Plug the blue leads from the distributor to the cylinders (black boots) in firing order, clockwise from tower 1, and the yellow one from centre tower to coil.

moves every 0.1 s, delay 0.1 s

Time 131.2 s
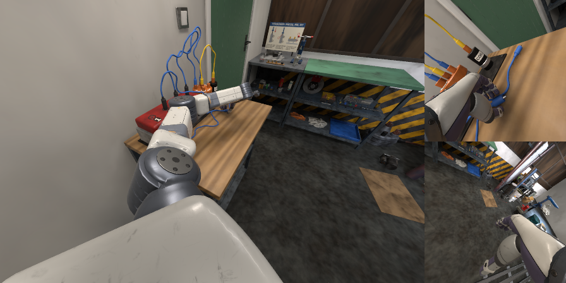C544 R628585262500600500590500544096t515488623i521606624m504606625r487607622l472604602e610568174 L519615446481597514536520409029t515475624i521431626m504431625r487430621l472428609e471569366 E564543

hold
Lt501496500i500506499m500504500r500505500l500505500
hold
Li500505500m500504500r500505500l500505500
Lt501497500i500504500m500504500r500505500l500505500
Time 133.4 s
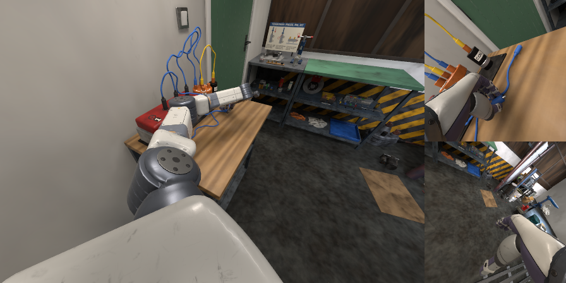C544 R628585262500600500590500544096t515488623i521606624m504606625r487607622l472604602e610568174 L519613446481597514536520409012t515467624i523440626m504440626r488445621l473445609e471568366 E564543

L503464499499501503500
L504461501498502506500
L504459503498503510500
L506455506497504514500e526484501
L506449508496506517500e532478501
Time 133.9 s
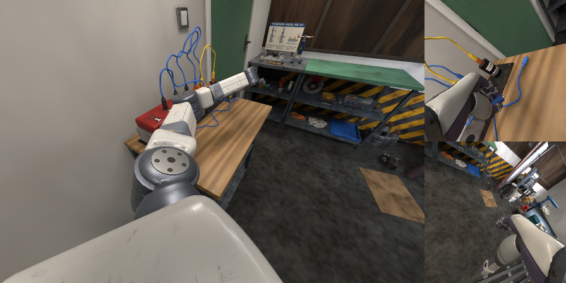C544 R628585262500600500590500544096t515488623i521606624m504606625r487607622l472604602e610568174 L521593447471595512531522407012t515466624i520440626m504440626r488446621l472445609e479562367 E564543

L506446508496506518500
L505446507496506518500
L504449508496507519500
L502454508496507519500
L499461508497506519500
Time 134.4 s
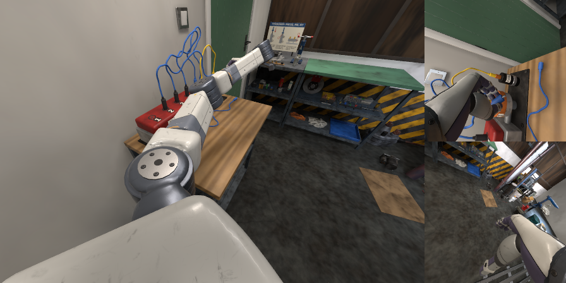C544 R628585262500600500590500544096t515488623i521606624m504606625r487607622l472604602e610568174 L523565451443582510513521403012t515466624i520440626m504440626r488446621l472445609e497549366 E564543

L496468509497506518500
L492477510496507518500
L489484510496507518500
L485492511496507519500
L481498511496506518500
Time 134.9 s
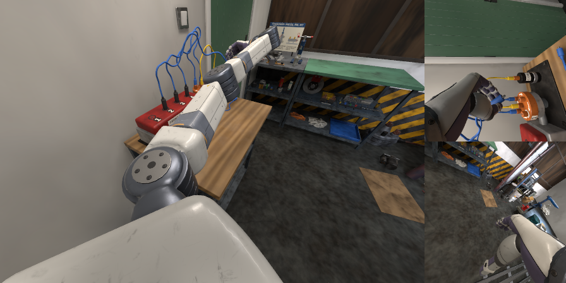C544 R628585262500600500590500544096t515488623i521606624m504606625r487607622l472604602e610568174 L518551456421560513495515401012t516466624i520439626m504440626r488446621l472445609e505543363 E564543

L478506511496506518500
L475512512496507518500
L472516512496507519500
L471519512496506518500
L471520511496506518500
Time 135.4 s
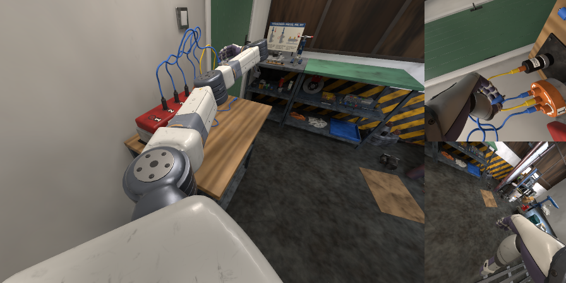C544 R628585262500600500590500544096t515488623i521606624m504606625r487607622l472604602e610568174 L505554462407531519480503402012t516466624i520439626m504440626r488446621l472445609e492551367 E564543

L471520511496506517500
L475517509496505515500
L480513507497504512500
L490507504498503507500
L496502502
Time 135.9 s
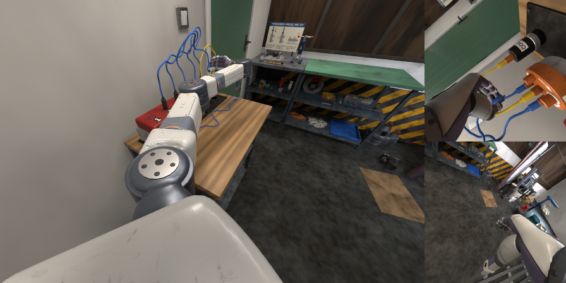C544 R628585262500600500590500544096t515488623i521606624m504606625r487607622l472604602e610568173 L493562467404509526473491404012t516466624i520439626m504440626r488446621l472445609e481556368 E564543

L501500500
hold
hold
hold
L501511500500500499500e500500500
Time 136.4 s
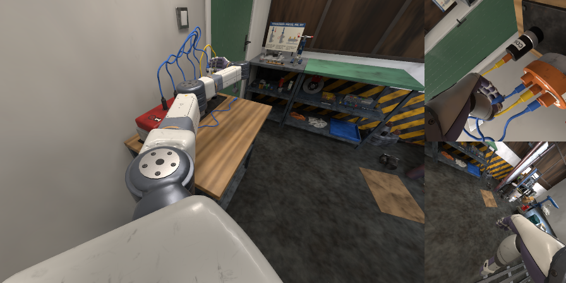C544 R628585262500600500590500544096t515488623i521606624m504606625r487607622l472604602e610568174 L492562467404507527472490405012t516466624i520439626m504440626r488446621l472445609e480556368 E564543

L502522499
L502528499500500499500
L502527499500499499500
L501521500
L501514500500500499500
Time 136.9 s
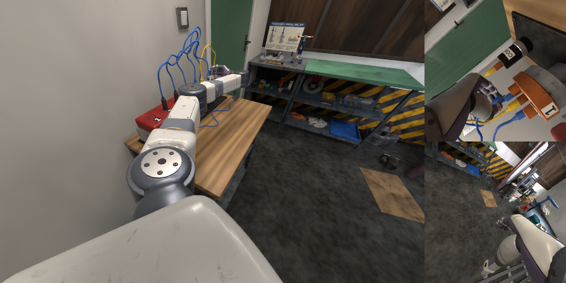C544 R628585262500600500590500544096t515488623i521606624m504606625r487607622l472604602e610568174 L493575467404508527473491404012t516466624i520439626m504440626r488446621l472445609e481559368 E564543

L499508501
L497505501500500499500
L498505501499500498500
L500507501499500498500
L500507501
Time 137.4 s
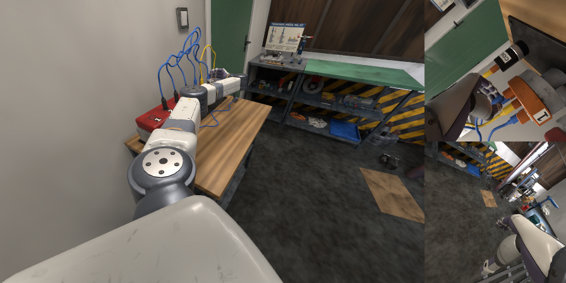C544 R628585262500600500590500544096t515488623i521606624m504606625r487607622l472604602e610568174 L492577468404510527472491404012t515466624i520439626m504440626r488446621l472445609e481560368 E564543

hold
hold
hold
L500505500500500500500t505464483i500524490m501512495l500501500
L500506500t507456474i499529486m501515493r500504499
L500508501502500498500t508454473i501531486
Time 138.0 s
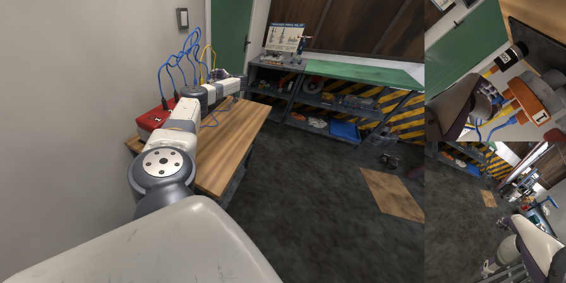C544 R628585262500600500590500544096t515488623i521606624m504606625r487607622l472604602e610568174 L492578467404510527472492404011t514466624i517439626m504440626r488446621l472446609e481560368 E564543

L500510502503500496500t508454472m501516492
L500510501502500497500i499532485r501505498
Lt509453471m502518492l500501500
Li499533484l500502500
hold
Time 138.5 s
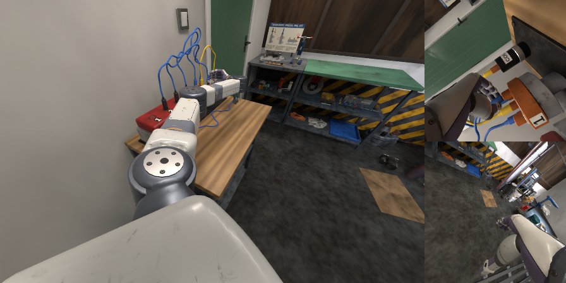C544 R628585262500600500590500544096t515488623i521606624m504606625r487607622l472604602e610568175 L492578468405512528472497404011t513465624i520439627m505440627r488445621l472447609e480561369 E564543

hold
hold
L499511502502500496500
L499515503505500494500
L499516503504500495500
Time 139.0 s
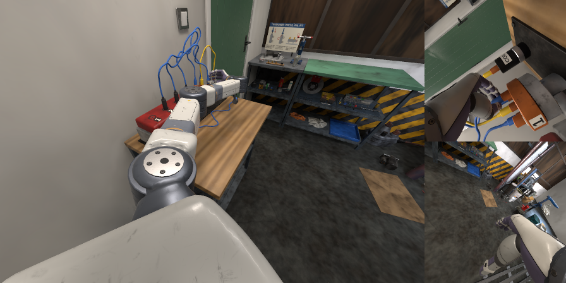C544 R628585262500600500590500544096t515488623i521606624m504606625r487607622l472604602e610568175 L492579468405513528472501404011t513465624i521440627m506439627r488444622l472448609e480562369 E564543

hold
hold
hold
L499509502494500501500
L499505502491499504500
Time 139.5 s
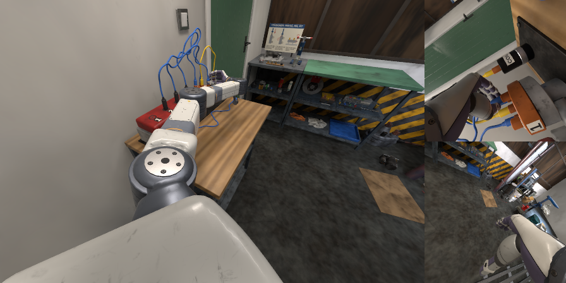C543 R628586262500600501590500544096t515488623i521606624m504606625r487607622l472604602e610569175 L492579468405514529471505404010t511465623i521440627m506439627r487443622l472448609e480562369 E564543

L500501502491499506500
L499497501492500506500
L499497500495500504500
hold
hold
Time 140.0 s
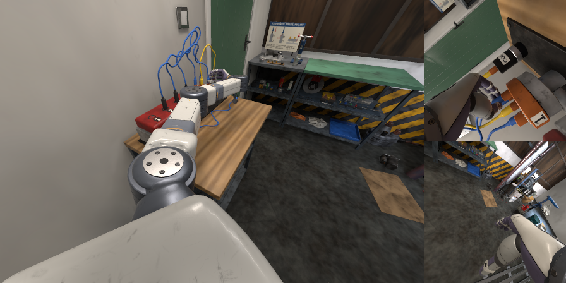C544 R628585262500600500590500544096t515488623i521606624m504606625r487607622l472604602e610568173 L493578467404509527472491404011t515466624i522440627m507440627r488446621l472448609e481561367 E564543

hold
Lt507453472i497530486m498519491l500501500
L499499500t506457476i497528487m498516492r500502499l499498500
L500500500t502478491i498512494m498504496r500495500l497490501
Lt500505500i499493499m498491499r499483501l500481501
Lt500514501i500489499m499489499r499485501l501483500
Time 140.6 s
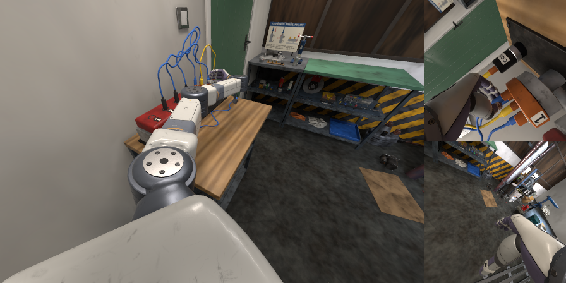C544 R628585262500600500590500544096t515488623i521606624m504606625r487607622l472604602e610568174 L492578467404509527473491404013t515466624i521438626m505438626r488440621l470439610e482561368 E564543

Lt500515501i500488499m499488499r500489500l501489499
L502501500i500493499m499494499r500494500l501493499
L510499497t500503500i500498500m499498500
L519496493t500499500m500501500r500498500l501498500
L523495488498502499500
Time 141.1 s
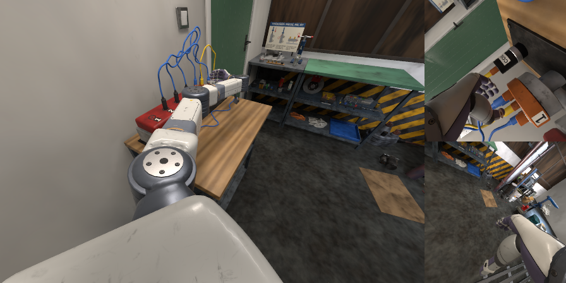C544 R628585262500600500590500544096t515488623i521606624m504606625r487607622l472604602e610568174 L496577466404509527472491404037t515479625i521427625m504427625r487427622l472425609e484561367 E564543

L518497482495504498500i500501500
L504501476490507496500e465491502
L492504471487510495500
L485505469485511495500
L486506468485512495500
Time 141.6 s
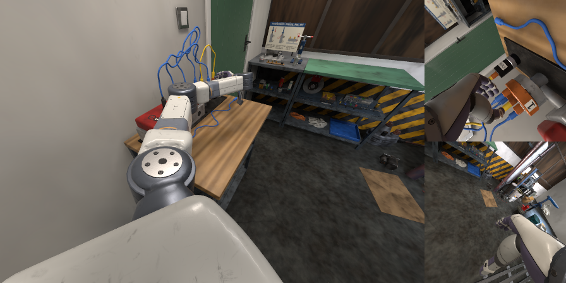C544 R628585262500600500590500544096t515488623i521606624m504606625r487607622l472604602e610568174 L499578454410521538458477412035t515478625i521428625m504428625r487427622l472426609e466557367 E564543

L487506468485511495500
L486506469485511495500
L486506470484511495500
L486506470484511494500
L486506469485511494500
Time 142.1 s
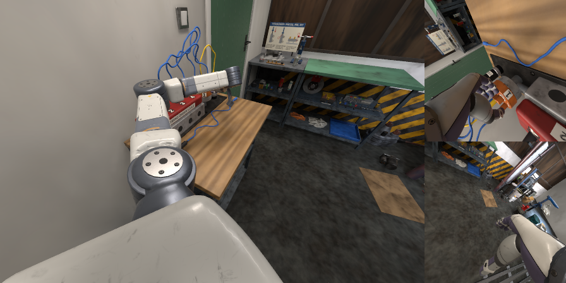C544 R628585262500600500590500544096t515488623i521606624m504606625r487607622l472604602e610568174 L492582438422540548438460432035t515478625i521428625m504428625r487427622l473426609e443553361 E564543

L486507470485511494500
L486506470485511494500
L486506470484511494500
L486506471485511495500e472498481
L486506471485511495500e473501480
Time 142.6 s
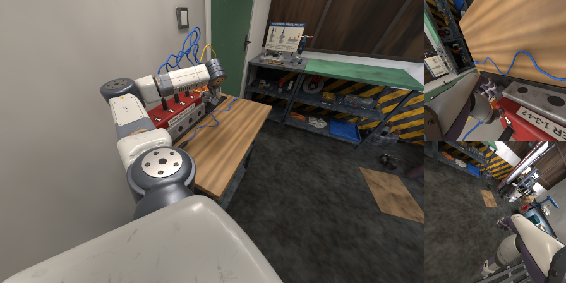C544 R628585262500600500590500544096t515488623i521606624m504606625r487607622l472604602e610568174 L486586422437560549422452458035t515478625i521428625m504428625r487427622l473426609e426550351 E564543

L486507471485512495500e475503480
L486506471484512494500e476501479
L486506472484511494500e480501481
L486506472485511495500
L486507472485511495500
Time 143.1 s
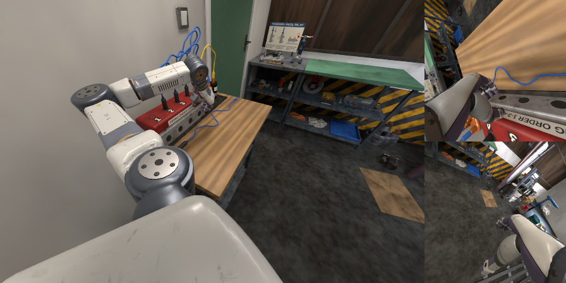C544 R628585262500600500590500544096t515488623i521606624m504606625r487607622l472604602e610568174 L479590406454578542412453489035t515478625i521428625m504428625r487427622l473426609e415551341 E564543

L486507472485511495500
L486506472485511495500
L487506472485511495500
L487507472484511495500
L486507472485512495500e490507487
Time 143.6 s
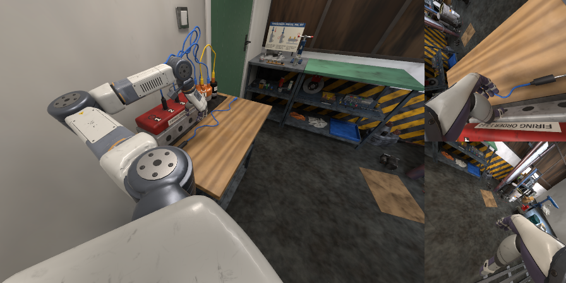C544 R628585262500600500590500544096t515488623i521606624m504606625r487607622l472604602e610568174 L473593391469591528409463519035t515478625i521428625m504428625r487427622l473426609e408552332 E564543

L486507472485512495500e492509488
L487507473485511495500
L488506476486510496500
L489506479488509496500
L492505483490507497500
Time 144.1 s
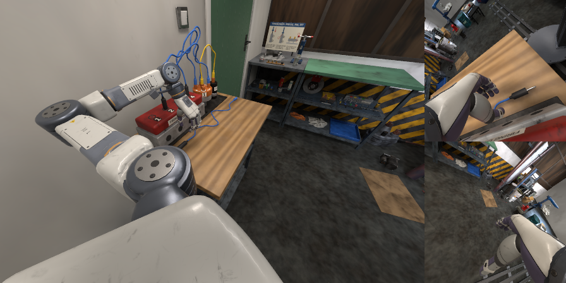C544 R628585262500600500590500544096t515488623i521606624m504606625r487607622l472604602e610568174 L467597377481598509413479545035t515478625i521428625m504428625r487427622l473426609e404555326 E564543

L493504485492506498500
L494503487493505498500
L494503488493505498500
L497502493
L499501497
